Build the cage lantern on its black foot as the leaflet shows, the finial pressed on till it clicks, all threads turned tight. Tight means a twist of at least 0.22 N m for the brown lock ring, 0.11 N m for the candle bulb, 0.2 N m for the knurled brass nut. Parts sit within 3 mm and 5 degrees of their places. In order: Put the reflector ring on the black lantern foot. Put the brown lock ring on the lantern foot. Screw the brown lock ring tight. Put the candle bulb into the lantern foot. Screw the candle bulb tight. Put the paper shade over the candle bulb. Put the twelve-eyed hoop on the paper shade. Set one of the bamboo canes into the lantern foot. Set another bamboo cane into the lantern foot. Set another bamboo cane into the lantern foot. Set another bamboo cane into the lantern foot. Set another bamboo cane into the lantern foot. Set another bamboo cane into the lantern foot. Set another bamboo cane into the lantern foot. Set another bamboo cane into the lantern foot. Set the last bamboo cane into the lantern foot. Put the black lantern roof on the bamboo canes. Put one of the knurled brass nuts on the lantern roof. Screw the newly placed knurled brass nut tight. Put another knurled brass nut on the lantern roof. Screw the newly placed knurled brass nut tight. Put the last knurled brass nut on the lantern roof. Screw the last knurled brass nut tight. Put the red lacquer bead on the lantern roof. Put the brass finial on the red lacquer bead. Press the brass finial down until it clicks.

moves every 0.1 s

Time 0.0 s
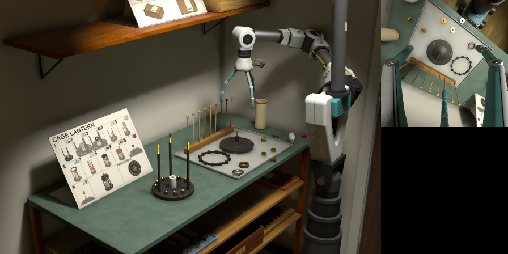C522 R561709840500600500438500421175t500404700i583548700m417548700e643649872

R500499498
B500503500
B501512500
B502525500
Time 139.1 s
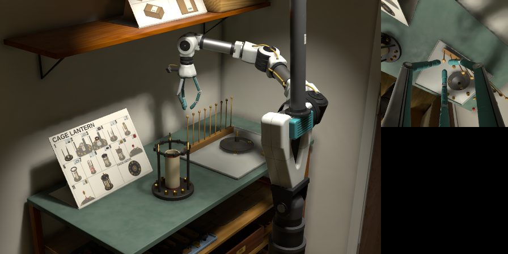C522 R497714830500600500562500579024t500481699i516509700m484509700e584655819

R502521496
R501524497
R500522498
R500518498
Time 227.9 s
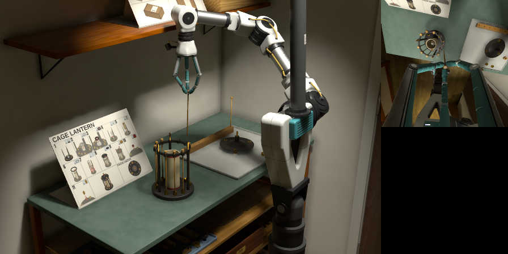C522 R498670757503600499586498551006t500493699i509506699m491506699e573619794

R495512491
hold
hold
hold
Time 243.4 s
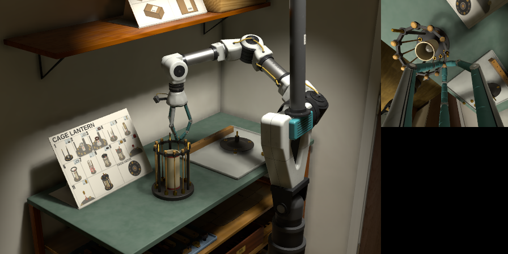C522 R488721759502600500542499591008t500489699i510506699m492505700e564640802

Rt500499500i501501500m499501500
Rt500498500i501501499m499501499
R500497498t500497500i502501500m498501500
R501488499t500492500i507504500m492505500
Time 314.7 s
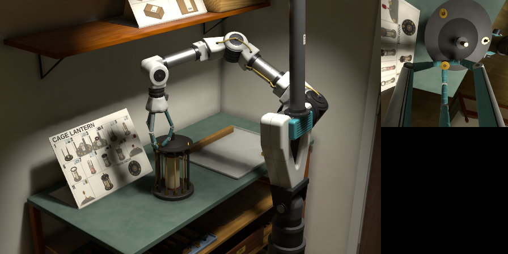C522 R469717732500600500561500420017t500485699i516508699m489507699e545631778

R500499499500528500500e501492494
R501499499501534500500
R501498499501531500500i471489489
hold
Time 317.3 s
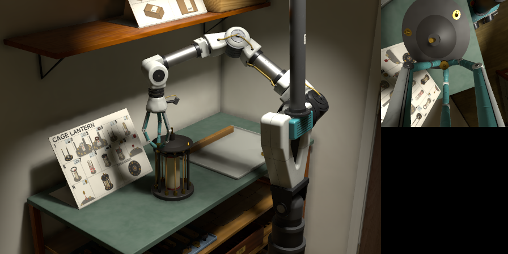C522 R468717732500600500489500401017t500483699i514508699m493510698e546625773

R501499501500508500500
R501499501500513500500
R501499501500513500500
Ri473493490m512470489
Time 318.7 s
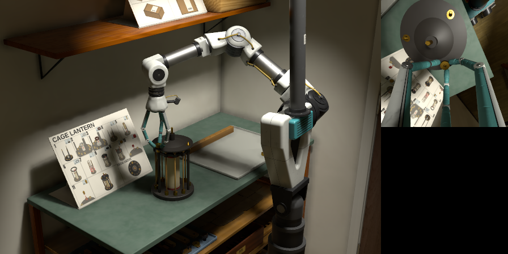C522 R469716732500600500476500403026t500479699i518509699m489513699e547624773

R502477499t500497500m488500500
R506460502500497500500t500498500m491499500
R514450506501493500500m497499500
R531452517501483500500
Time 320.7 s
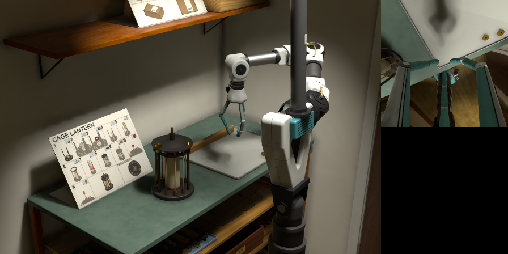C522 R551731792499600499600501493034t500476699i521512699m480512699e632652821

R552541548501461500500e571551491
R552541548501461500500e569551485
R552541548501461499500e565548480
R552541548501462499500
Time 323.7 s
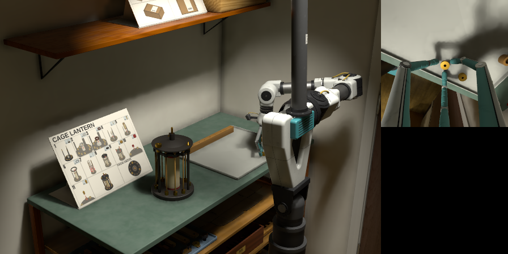C522 R586770824500600500567500574034t500476699i521512699m480512699e673682807

R500501499
hold
hold
hold
Rt500504500i496498500m503498500
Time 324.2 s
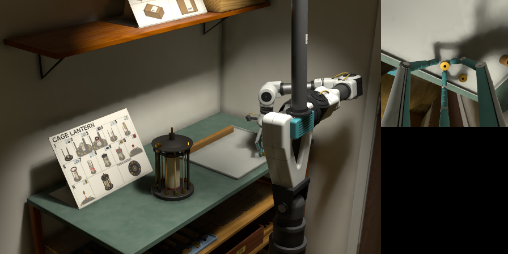C522 R586770824500600500567501574034t500476699i521512699m480512699e673682807

hold
Rt500504500i496498500m503498500
Rt500504500i496498500m503498500
Rt500504500i496498500m503498500
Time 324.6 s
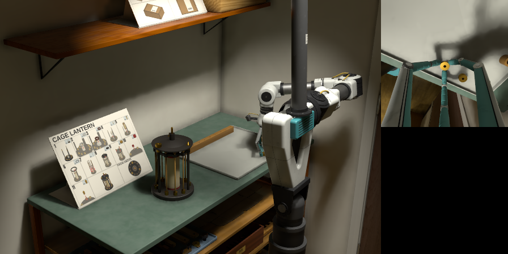C522 R586770824500600500567501574024t500482699i516509699m483509699e673682807

Rt500504500i496498500m503498500
Rt500499500i501500500m500501500
Rt500503499i495497498m505498498
Rt500507497i489494496m510495496
Rt500510497i486492495m513493496
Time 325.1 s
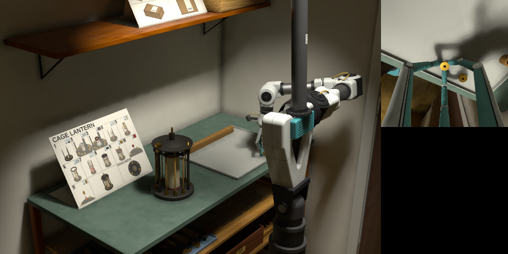C522 R586770824500600500568501574020t500484699i515508699m485508698e673682807

Rm512493496
hold
R500493498m511494496
R499482498500499500500
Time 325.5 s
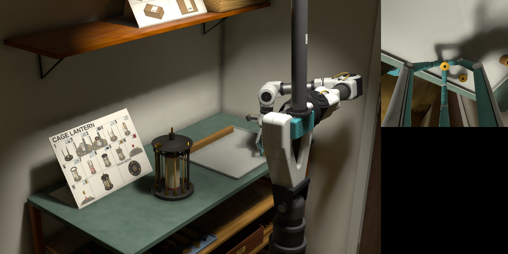C522 R586770824500600500568501574019t500485698i514508699m486508699e673682807

R493471492500494500500
R483463482500485500500
R471461470500475500500
R461461460500466500500
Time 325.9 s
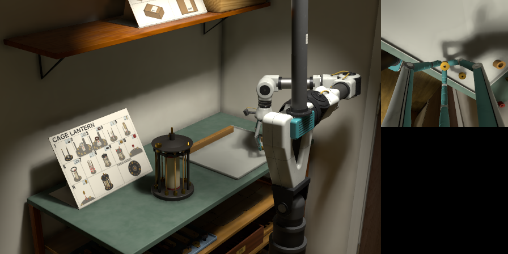C522 R583761822499600500560501580019t500485698i514508699m486508699e670680809

R455462453500460500500
R452463450500458500500
R452463449500457500500e445469523
R452463449500457500500e441466520
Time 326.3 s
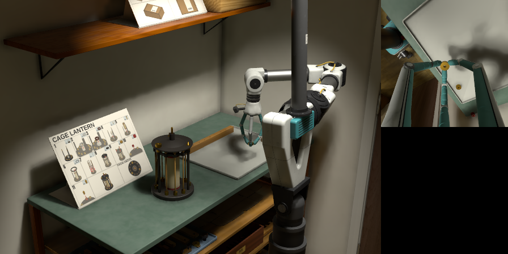C522 R569749807500600500520500598019t500485698i514508699m486508699e654671818

R452464448500456500500e437463516
R451465448500457500500
R451465448499457500500
R451466448499457500500
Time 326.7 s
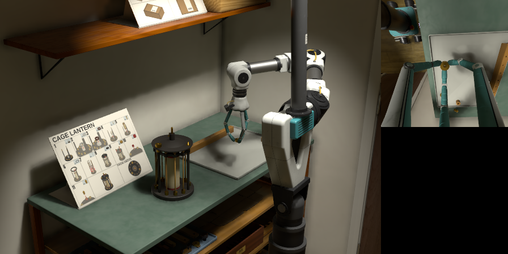C522 R550736789500600500465500594019t500485698i514508699m486508699e631658823

R451466448499457500500e432471498
R451467447499456500500m512495496e431470492
R450467447499457501500
R450468447500457501500
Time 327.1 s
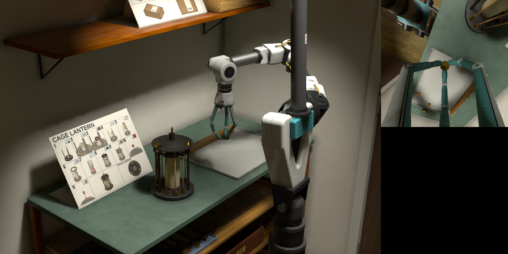C522 R534726773501600500425501566019t500485698i514508699m486508699e607648821

R450469447500457501500
R450469447500457500500e434484476
R451469447499457500500e436485471
R450470447499457500500e438488468
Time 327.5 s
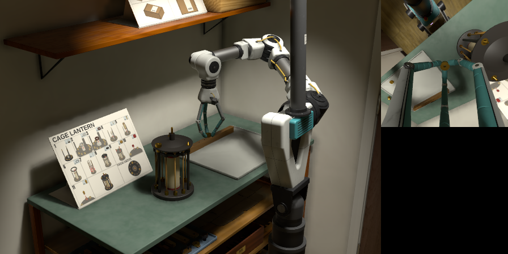C522 R517716756501600500403501523019t500485698i514508699m486508699e583641813

R453472448500458501500e443491467
R456477451500461501500e448495467
R464487461500468501500e459498472
R476501473500478501500e472505483
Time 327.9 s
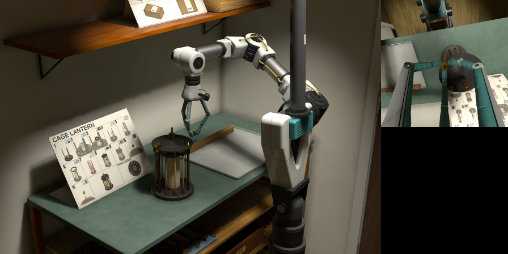C522 R501708741501600500402501478019t500485698i514508699m486508699e564639802

R487510486500488501500e485508493
hold
hold
hold
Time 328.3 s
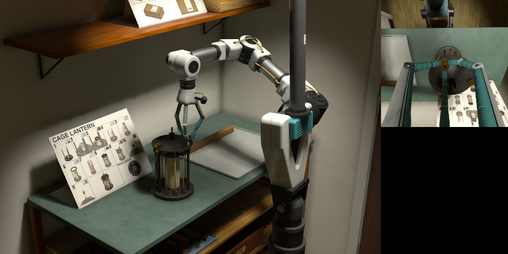C522 R498711738500600500405500468019t500485698i514508699m486508699e560640800

R501499498
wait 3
R501500498
hold
hold
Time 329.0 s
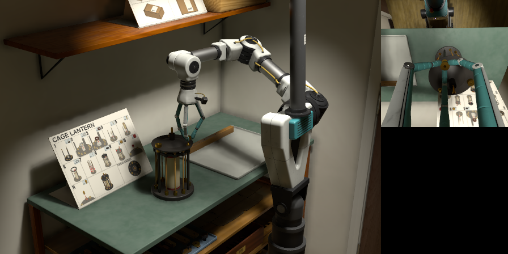C522 R498711737500600500405500468019t500485698i514508699m486508699e560640800

hold
R501499498500496500500
R501500498500492500500
R501500499500489500500
R500501499500489500500
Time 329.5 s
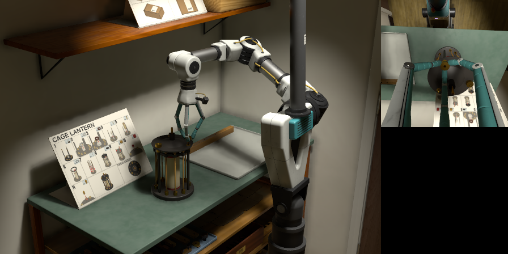C522 R498711737500600500408500462019t500485698i514508699m486508699e560641801

R500503499500490500500
R500506498500493500500
R501510498
R501511498500498500500
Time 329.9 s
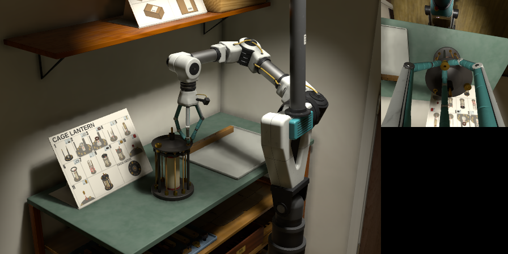C522 R498713737500600500412500453019t500485698i514508699m486508699e560643801

R501509499
hold
hold
R501499497
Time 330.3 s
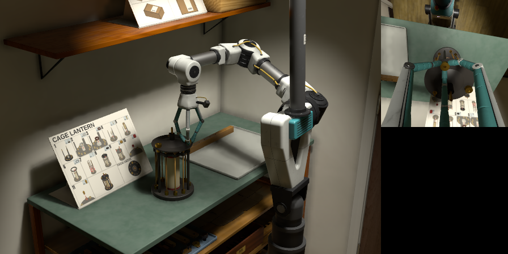C522 R498716738500600500412500453019t500485698i514509699m486509699e560644802

hold
hold
R501499498500524500500t500510497i482489493m517491494e503492498
R500499498500548500500t500511496i481488492m518491493
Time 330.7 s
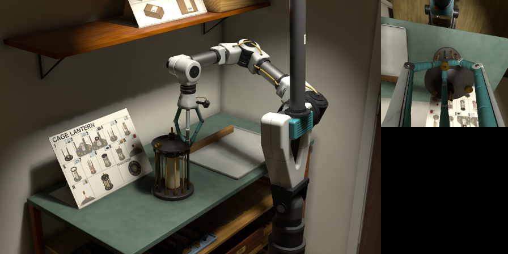C522 R498716738500600500410500457018t500485698i514508699m486509699e560644802

R500499498500567500500
R500500498500573500500t500512496e507482496
R500500498500575500500
R500499498500576500500
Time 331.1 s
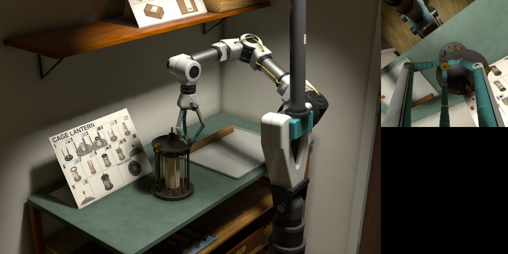C522 R498716738500600500405500533018t500485698i514508699m487509698e562638800

R500499499500576500500e507481493
R500499499500576500500i480490492m517490494
R500500499500576500500e508478491
R500500499500576500500
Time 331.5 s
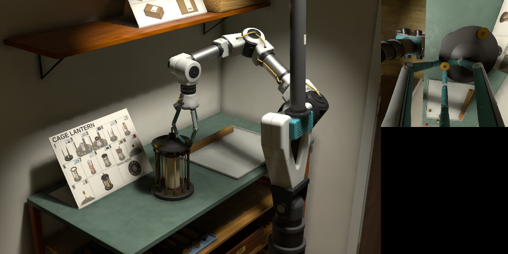C522 R498716737500600500453500588018t500485698i515507699m487508698e563631797

R500500499500576500500e508476488
R500500499500576500500
R500499499500576500500e508475485
R500500499500575500500
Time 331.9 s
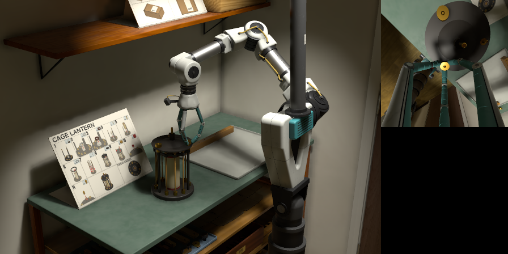C522 R498716737500600500546500589018t500485698i514507699m487508699e566623792

R501500499500575500500i479491492m516491494e508475481
R501500499500575500500
R501500499500576500500
R501500499500576500500e507474475
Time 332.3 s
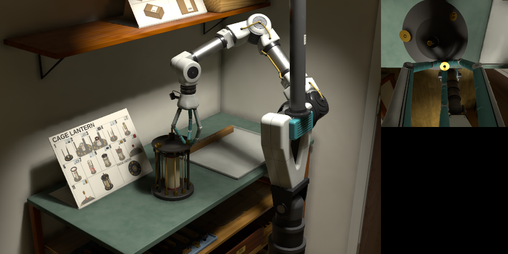C522 R498716737499600500597501524018t500485698i514507699m487507699e568614786

R501500499500576500500e504482482
R501500499500576500500e501491490
R501500499500576500500e500498497
R501500499500576499500e499500499
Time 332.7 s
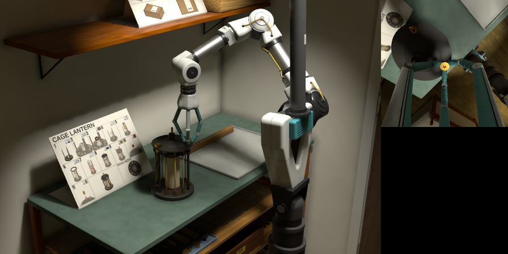C522 R498716737499600500587501451018t500485698i514508699m486507699e569610781

R501500499500576499500e499500499
R501500499500575499500e499501500
R501500499500575500500e499501501
R501500498500575500500e500496495
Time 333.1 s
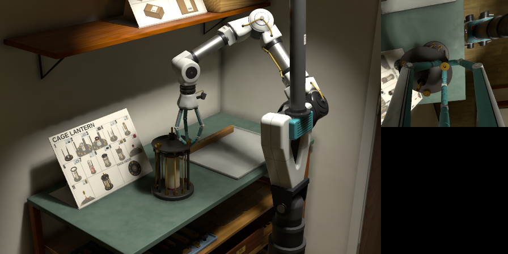C522 R498716738500600500509500400018t500485698i513508699m486507699e569609780

R501500498500576500500
R501500498500572500500i481489492m518492493
R501500498500552500500
R501500498500529500500
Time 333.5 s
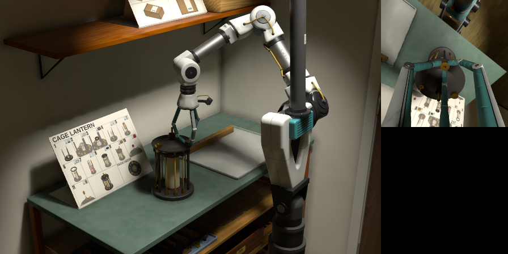C522 R498716738500600500436500424018t500485698i514508699m486508699e570604774

hold
hold
hold
hold
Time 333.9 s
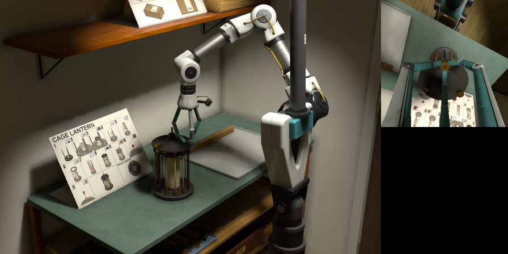C522 R498716738500600500428500430018t500485698i514508699m486508699e571604773

R501500498500493500500t500506499i490495497m509495497
R501500498500484500500t500501500i500500501m500500501
R501500498500464500500t500499500i501500500m499501500
R500500498501446500500t500498500i502500500
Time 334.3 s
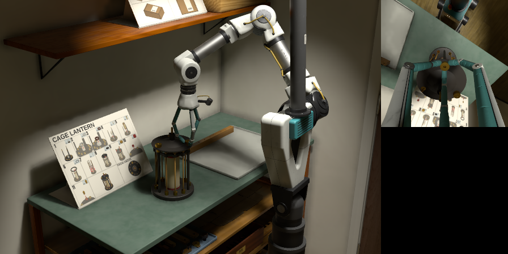C522 R498716738500600500440500420021t500484699i515509700m483508700e570605775

R500500498501432500500i502500499m500501499
R499499499501427500500t500498500i502501500m500501500
R500498499500426500500m499501500
R500499499500426500500e493527525
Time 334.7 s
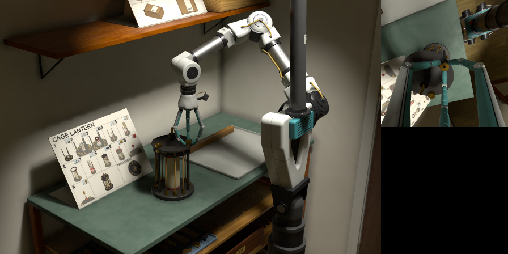C522 R498716737500600500504500400025t500482699i517509699m483510699e568614785

R500499498500426500500i501501500
R500499498500426500500t500498500m499501500
R500499498501426500500i501501500
R500499499501426500500e493526517
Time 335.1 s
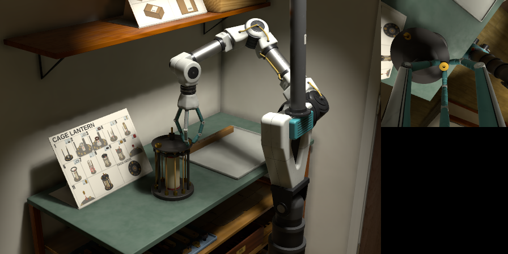C522 R498716737500600500577500436028t500480699i518510699m482511699e566622792

R500499499500425500500t500499501m499500500
R500499499500425500500e495524515
R500499498500425500500i501500500
R500499498500426500500
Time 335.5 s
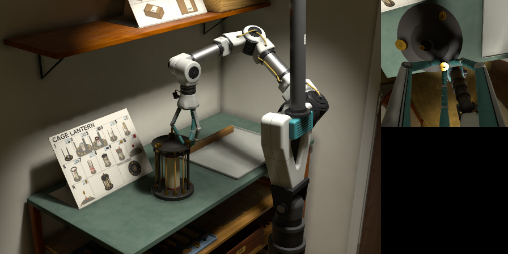C522 R498716738500600500597500526030t500479700i518510699m481511699e564630796

R501500498500426500500e495523512
R501500499500426500500t500499500
R501500499500426500500
R500499499500425500500e495521508
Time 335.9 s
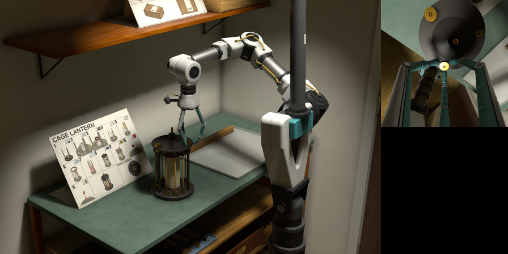C522 R498716738500600500554500584030t500478700i519510699m481511699e562637800

R500499498500425500500
R500499498500425500500
R500499498500426500500e496519507
R500499499500426501500
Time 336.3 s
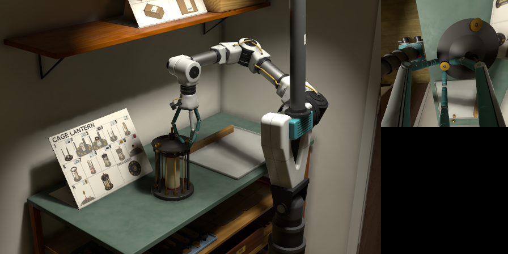C522 R498716737500600500473501596031t500478700i519510699m481511699e560644802

R500499499500426500500
R500499498500425500500e496516504
R500499499500425500500
R500499498500425500500
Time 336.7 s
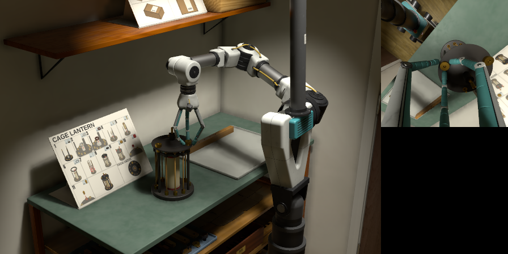C522 R498716738500600499406501534031t500478700i519510699m481511699e558649803

R500499498500425500500
R500500498501429500500e495514501
R500500498501449500500
hold
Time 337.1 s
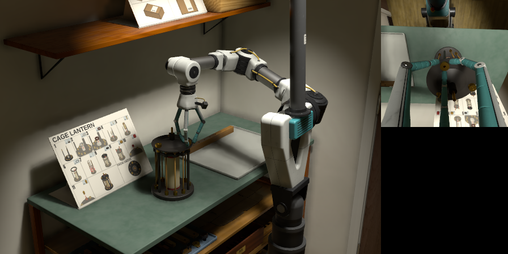C522 R498716738501600500407500464031t500478700i519510699m481511699e557654803

R501499499500490500500
R500499499500497500500
R500499499
hold
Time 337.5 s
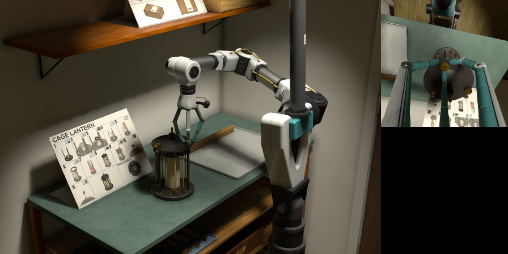C522 R498716738501600500414500450031t500478700i519510699m481511699e557654803

hold
R500499498500504500500t500505500i496498500m504498500
R500499498500509500500
R500499498500519500500t500505500i496498500m504498500
R500499498500529500500t500505500i496498500m504498500
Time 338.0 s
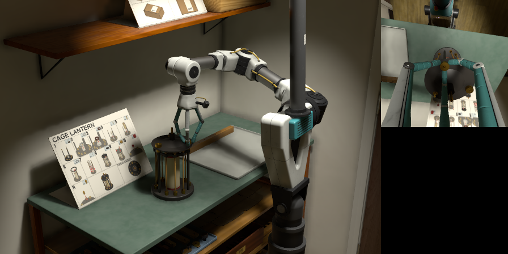C522 R498716737501600500410500457022t500483700i516509699m485509699e557654803

R501499499500546500500t500506500i500501500m504497500
R501499499500561500500t500503499i495499499m504497499e505488499
R500499499500572500500t500508496i487495495m510492495
R500500498500577500500t500510496i483492494m512490494
